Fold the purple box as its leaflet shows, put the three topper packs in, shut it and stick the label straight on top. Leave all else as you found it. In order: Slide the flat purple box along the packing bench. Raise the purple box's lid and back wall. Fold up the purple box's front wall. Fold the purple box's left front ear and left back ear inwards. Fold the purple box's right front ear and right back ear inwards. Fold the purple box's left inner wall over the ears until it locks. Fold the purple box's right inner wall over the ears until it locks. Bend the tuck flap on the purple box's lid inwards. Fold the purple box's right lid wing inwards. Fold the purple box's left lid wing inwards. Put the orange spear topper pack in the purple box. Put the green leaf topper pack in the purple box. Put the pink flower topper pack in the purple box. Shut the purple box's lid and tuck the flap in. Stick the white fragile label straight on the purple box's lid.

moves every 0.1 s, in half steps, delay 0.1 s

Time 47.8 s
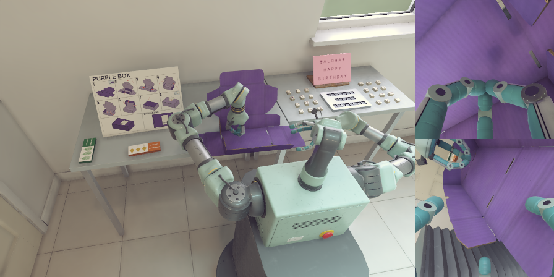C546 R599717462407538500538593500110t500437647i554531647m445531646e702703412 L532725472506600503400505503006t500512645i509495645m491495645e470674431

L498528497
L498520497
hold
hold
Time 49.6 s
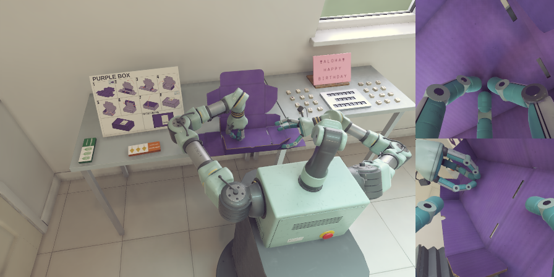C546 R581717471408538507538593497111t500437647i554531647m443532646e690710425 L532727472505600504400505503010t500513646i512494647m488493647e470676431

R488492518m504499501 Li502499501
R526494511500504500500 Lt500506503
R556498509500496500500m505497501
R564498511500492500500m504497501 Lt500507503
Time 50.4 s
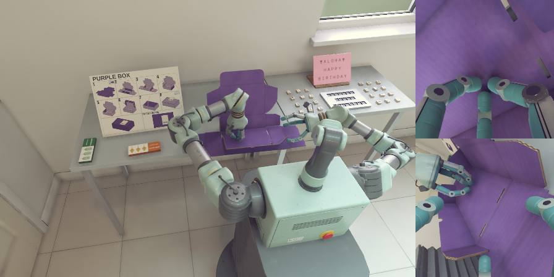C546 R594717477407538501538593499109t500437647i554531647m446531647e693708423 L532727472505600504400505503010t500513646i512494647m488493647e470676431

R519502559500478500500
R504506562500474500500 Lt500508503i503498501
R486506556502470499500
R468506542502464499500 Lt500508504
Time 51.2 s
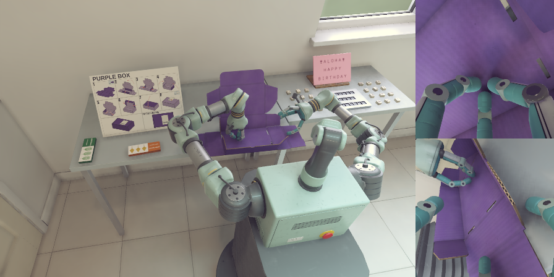C546 R588719487413537468535593513109t500437647i554531647m446531647e671705444 L532727472505600504400505503010t500513646i512493646m488493647e470676431

R487492444500478500500
R496492443499486498500 Lt500510505
R502494458
hold
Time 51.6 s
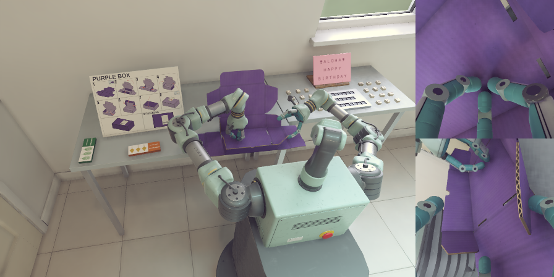C546 R587717478417538459534593517111t500437647i557532646m446531647e672705444 L532727472505600504400505503011t500513646i512493647m488493647e470676431

R500498493500500500500
Ri497498501 Lt500510504
Ri496498501
R499496491
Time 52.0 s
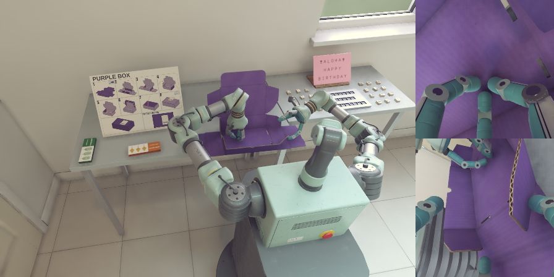C546 R587718478417538459534593517111t500437647i557532647m446531647e673705443 L532727472505600504400505503011t500513646i512493647m488493647e470676431

R501494473i495498500
R497492459500504500500
R477496465501524497500i495498500
R455498482501544497500
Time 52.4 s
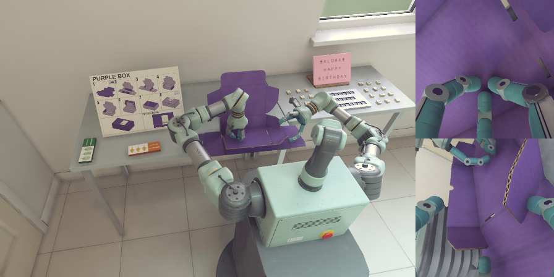C546 R587717473416538462535592516109t500437647i554532646m446531647e677707440 L532727472505600504400505503011t500513646i512493647m488493647e470676431

R437502491499552503500
R429502494498546511500
R425502491496532517500
R424504492496518519500i500499501
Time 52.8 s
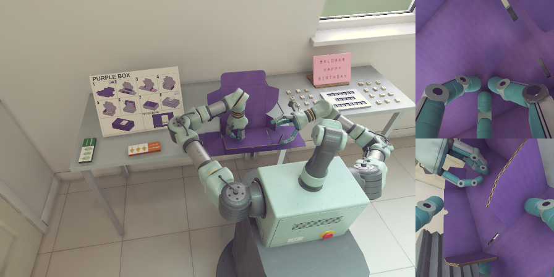C546 R576717472407535486534594505108t500437647i552531646m445532647e680713434 L532727472505600504400505503011t500514646i512493647m488493647e470676431

R422506493498508518500
R422508493498504516500i502499501m501499500 Lt500509504
R421506496499502510500i502499500
R430506495500500507500
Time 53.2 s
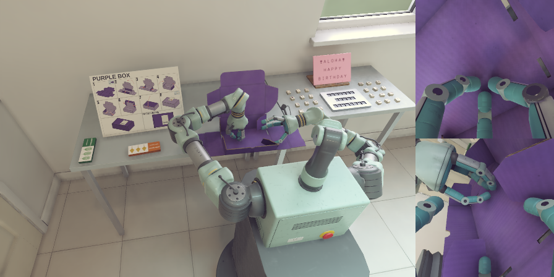C546 R563718472404526489526597503108t500437647i552530647m446531647e673720436 L532727472505600504400505503011t500514646i512493647m488493647e470676431

R453504497i502500499
Ri502501499 Li502499502
Ri503501499
hold
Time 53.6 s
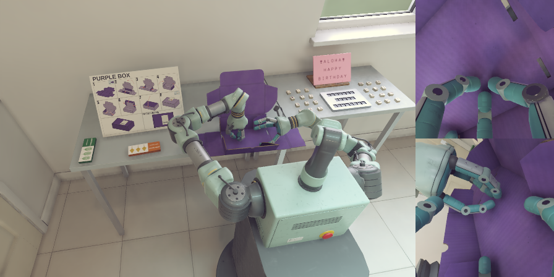C546 R557719471404524488524597503108t500437647i554530647m446531647e668722438 L532727472505600504400505503011t500514646i512493647m488493647e470676431

Ri502502500 Li502499501
Ri502502500 Lt500508503
Rm499500500
R499498498
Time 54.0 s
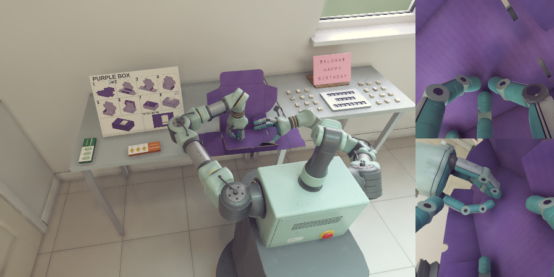C546 R557719471404524488524597503109t500437647i555531647m446531647e668722438 L532727472505600504400505503011t500514646i512493647m488493647e470676431

R499498491
R500498486
R500498486m498501500
R499498491i500501500
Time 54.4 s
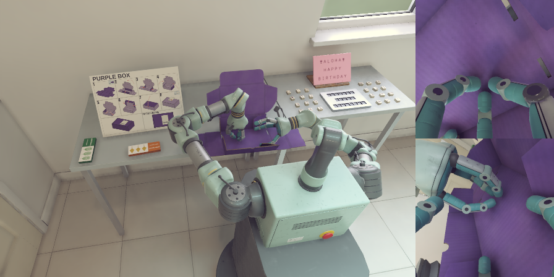C546 R557719470404525489524597503110t500437647i555531647m446531647e669722437 L532727472505600504400505503011t500514646i512493647m488493647e470676431

hold
Rm499501499 Lt500507504
Rm499501499 Li501498501
Ri500501500
Li501499501
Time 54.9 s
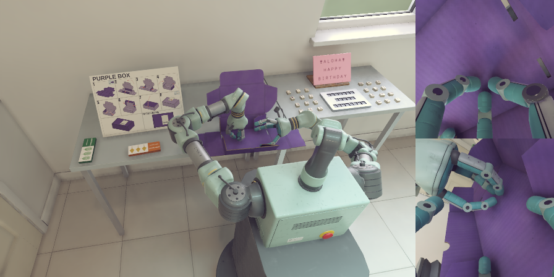C546 R557719469404524489524597503110t500437647i555532647m446531646e669722437 L532727472505600504400505503011t500513646i512492647m488493647e470676431

hold
Lt500508503
hold
Ri499500500
R508498502
R539498508500500496500i500499500m498501500
R571494514500500493500
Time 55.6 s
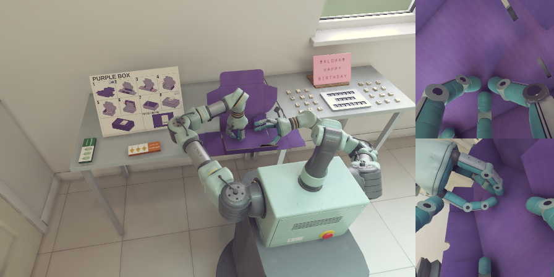C546 R559719470404525488525597503110t500437647i554532647m445532646e670722436 L532727472505600504400505503011t500514646i512493647m488493647e470676431

R592486517
R594474516m499500500
R580452513499500503500 Li501499501
R559430514499500506500m501499500
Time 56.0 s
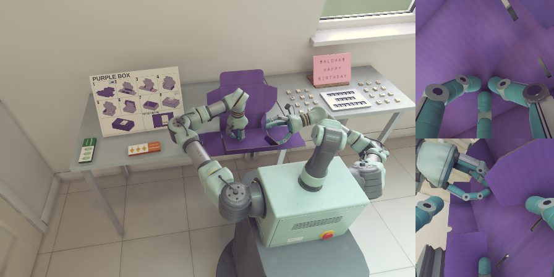C546 R574716472404527489527596503110t500437647i554531647m444532646e680717432 L532727472505600504400505503011t500514646i512493647m488493647e470676431

R530414521498500511500
R502412529495500515500 Lt500506504
R468426540489502516500
R452442543486502511500
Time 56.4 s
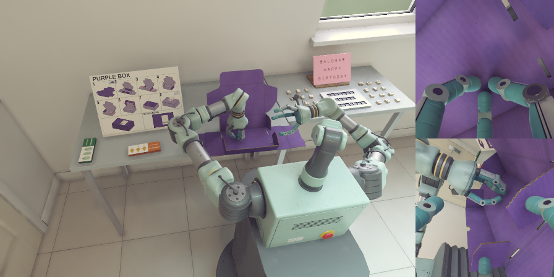C546 R576700478402518488519598499110t500437647i554531647m445531646e679713435 L532727472505600504400505503011t500513647i512492647m488493647e470676431

R456466531488502508500 Lt500507503i501500501
hold
R492496503
hold
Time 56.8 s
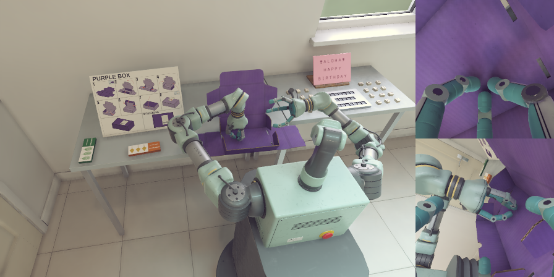C546 R572697481402516488516599495110t500437647i554531647m445531646e674713439 L532727472505600504400505503011t500513646i512493647m488493647e470676431

hold
hold
Li501500500
hold
R500500500
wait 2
Li500501501
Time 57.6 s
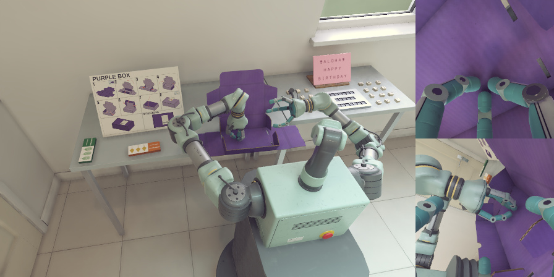C546 R572698481402516488516599495110t500437647i554531647m445531646e674713439 L532727472505600504400505503011t500513646i512493647m488493647e470676431

hold
R497498499
R486502497494502499500
R472508490489502498500
R468514480483502496500
R477514472482502498500
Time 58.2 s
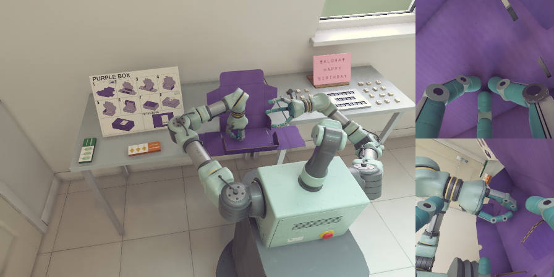C546 R569699479402516488517598489110t500437647i554531647m445531646e673713440 L532727472505600504400505503011t500514646i512493647m488493647e470676431

R492510465482502498500
R501506461487502499500
R503506457487502499500
R503510457487502499500i500503500
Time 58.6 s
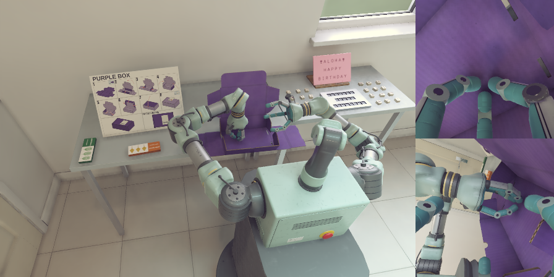C546 R569700474402516489518597482109t500437647i555529647m445531646e675715437 L532727472505600504400505503011t500514646i512493647m488493647e470676431

R502512463494500499500i500504500
R501514473510498501500
R501514480523496502500i500505499
R504516483528496503500 Li501500500
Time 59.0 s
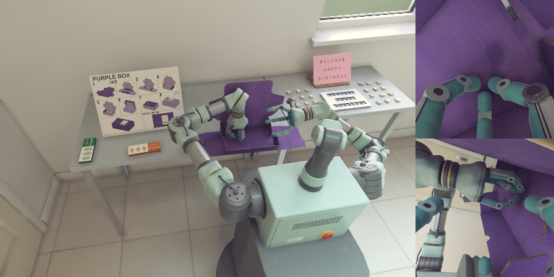C546 R569702469402516489518597485109t500437647i554529647m445531646e678716434 L532727472505600504400505503011t500514646i512493647m488493647e470676431

R498514489523496502500i500505499
R486510497516496502500i500506499
R477506505508498502500
R472508511506498501500
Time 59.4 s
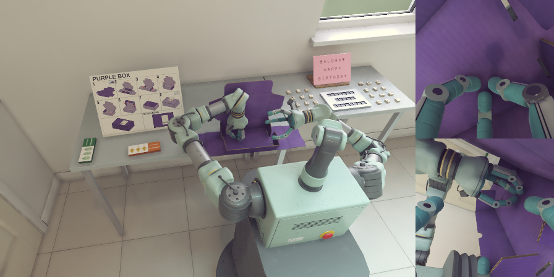C546 R568704468402516488517599497108t500437647i553530646m445530646e677718434 L532727472505600504400505503011t500513646i512493647m488493647e470676431

R473510517507498500500i502506500m501502501 Li500501500
R475510521508498502500i503506500m502503501
R482510516507500500500i505507499m502504500
R488510510i506508499
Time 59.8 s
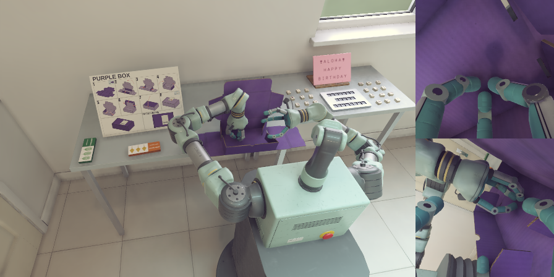C546 R564704470402516488516599501106t500437647i551529647m445529647e673718436 L532727472505600505400505503011t500513646i512493646m488493647e470676431

Rm501505499
R497508502500500500500i506509498m500506499
Ri506510498
Rm500507500
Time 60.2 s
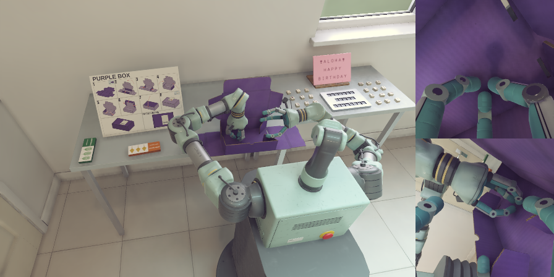C546 R564704471402516488516599503107t500437647i553529647m447529647e673718437 L532727472505600505400505503011t500513646i512493646m488493647e470676431

Ri506511498
Ri506511497m499507499 Lt500509503i501500500m498499500
Rm499507499 L511488491t500519503i510495500m491495500
Ri505511497m499507499 L529446479499498498500t500529502i520490500m484491500
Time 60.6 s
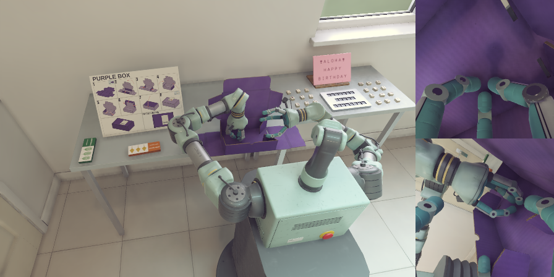C546 R563704471402516488516599503108t500437647i554530647m447530647e673718437 L532727472505600504400505503014t500515646i513492646m487492647e471676431

Rm498508499 L530402466t500535501i527485500m478487500
Ri505512497 L521368458t500529497i525485500m475486500
Ri505513497 L491376442503494491500t500514498m481489500
L464396423507488478500t500504499
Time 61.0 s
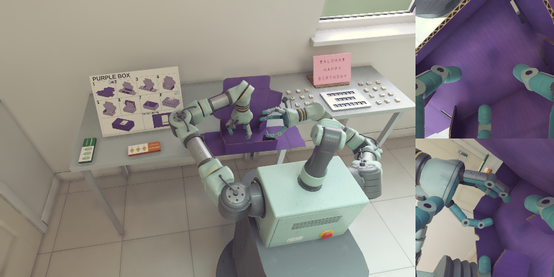C546 R563704471402516488516599503109t500437647i555530647m447531647e673718437 L536709465506600505400506502080t500553646i541477647m462478647e471665431

Ri504513497m497507499 L440430410512478459500t500498500i503498500
Ri504513497 L426454407514470444500
Ri504513497 L417474413513464432500
Ri504513497m497507498 L416484418513464427500
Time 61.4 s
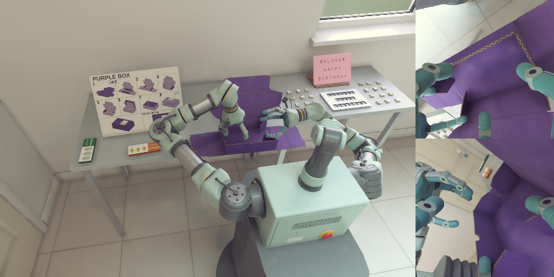C546 R563704471402516488516599503110t500437647i555530646m446531647e673718437 L526699451533593515407534488085t500551646i544475647m457475647e450674414

Ri504514497 L414492422512468426500
L413496425511474429500e390578271
L416504428510480434500e409524245
Ri503513498m498507499 L419518433511486440500e437472241
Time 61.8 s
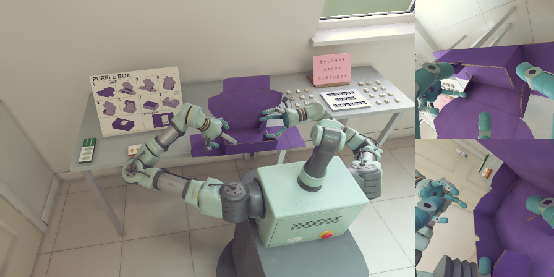C546 R563704471402516489516599503110t500437647i555531646m445532646e673718437 L512698438564571529432570478085t500551646i544475647m457475647e430689378

Ri503513498 L425532439512490449500
L429552449514492455500
L431568456513492461500
L433588462510492465500
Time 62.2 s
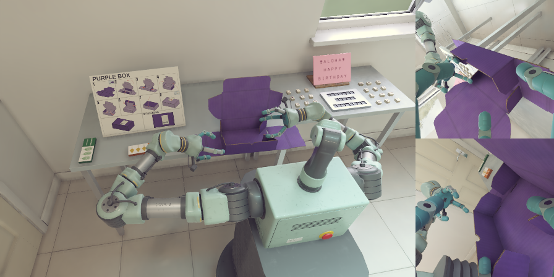C546 R563703471402516489516599503110t500437647i555532646m445532646e673718437 L500705429580548536456588481085t500551646i544475647m457475647e426676343

L432606465513494468500
Ri503512498 L435618466513496472500
Ri503512498 L437626469514496477500
L450612475512496482500
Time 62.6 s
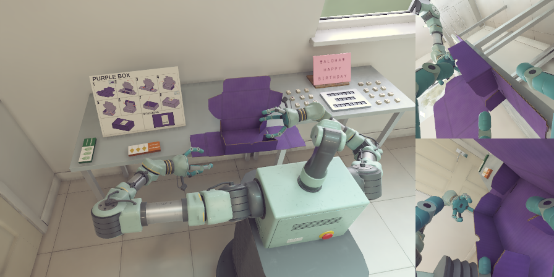C546 R563704471402516489516599503110t500437647i555532647m445532646e673718437 L489724423585531542472595486085t500551646i544475647m457475647e427673337

L470574484508498490500
hold
hold
Rm499506500
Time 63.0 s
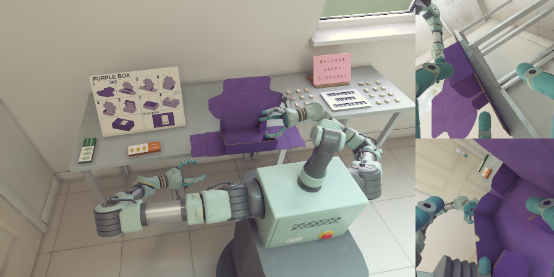C546 R563704471402516488516599503110t500437647i555532647m445532646e673718437 L485734421586526544477597489085t500551646i544475647m457475647e427677339

L503496501
hold
hold
Ri503511498 L501496502
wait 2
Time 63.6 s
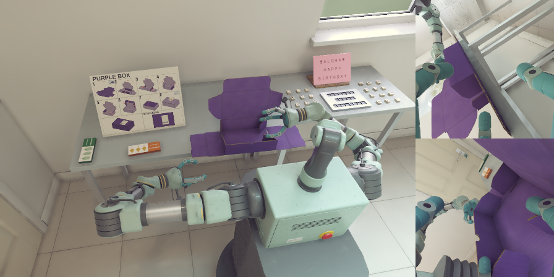C546 R563704471402516488516599503110t500437647i554532647m445532647e673718437 L485733421586526544477597489085t500551646i544475647m457475647e427677339

Rm500505499
Rm500505498
hold
hold
Ri503512497 L502512506
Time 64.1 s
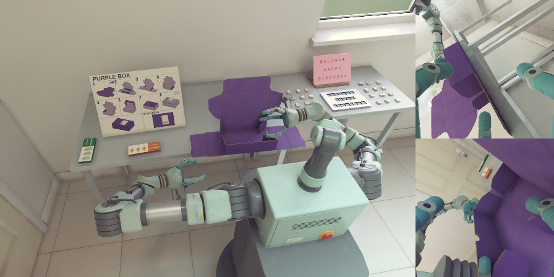C546 R563704471402516489516599503109t500437647i554531647m446531646e673718437 L485733422586526544477597489085t500551646i544475647m457475647e427677339

Rm498506499 L500530512
L499546520
Ri504512497 L497546528
Rm497507499 L496534541
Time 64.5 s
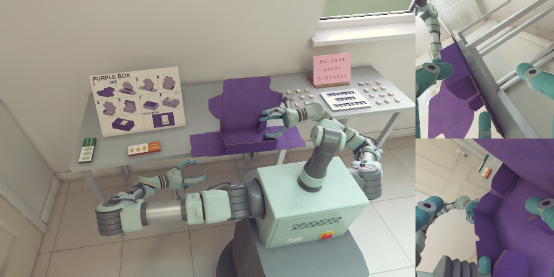C546 R563704471402516489516599503108t500437647i553531647m447531646e673718437 L484739424586526544477597489085t500551646i544475647m457475647e426682343

L496514553
Ri505512498m497507500 L497476550497502502500
L498434537497506507500
L501404523501512516500
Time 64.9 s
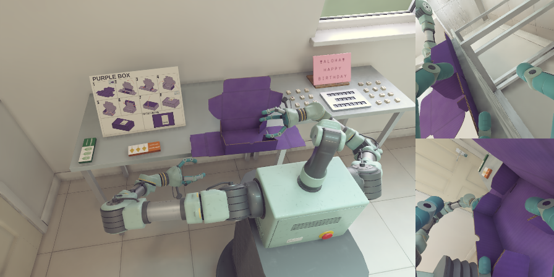C546 R563704471402516488516599503110t500437647i554531647m445532647e673718437 L483738432587527542476596488085t500551646i544475647m457475647e426686347

L505396518510518530500
L509408518522526538500m499499500
Rm499506499 L513426520534534545500
L517444527543540541500
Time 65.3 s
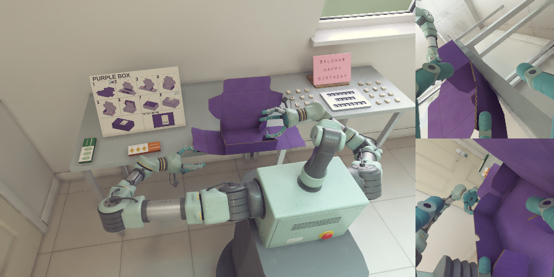C546 R563704471402516488516599503110t500437647i555532647m445532647e673718437 L484725435586538535460592498085t500551646i544475647m457476647e426683347

L522454534548544538500
L526462543551548531500m499498499e502526573
Ri504511497m499505498 L529466548553548527500
R500512500 L537472557555550522500
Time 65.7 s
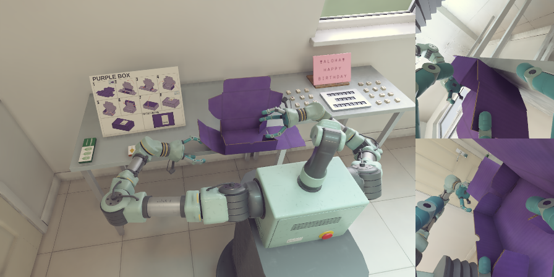C546 R563704471402516488516599503110t500437647i555532647m445532647e673718437 L487717440584548525446577534084t500551646i544475647m457476646e426686358

R499514498 L545476566554550517500m498497500
R496514498m499506499 L560482571549548513500
R494514499 L573486572544542509500
L586494563535534506500m497499501
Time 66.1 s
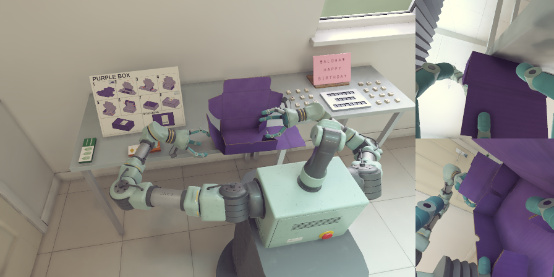C546 R562704471402516489516599503109t500437647i554531646m445531646e673718437 L494714451585550516455555570085t500551646i544475647m457474646e430692376

L594500553525526505500
L586498537514516510500m497500501
Ri504512498 L572490523506508520500m498501501
Rm499507500 L550488508502502532500
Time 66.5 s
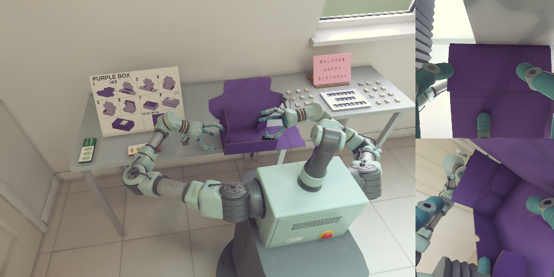C546 R562704471402517489516599503110t500437647i555531646m445531646e672718437 L509714460585551510464543583086t500551646i544475647m457473647e435694390

L534492502501498542500m498501500
L522498498503496548500
Ri502511498m500506499 L515502497504496550500
L512504497505496552500
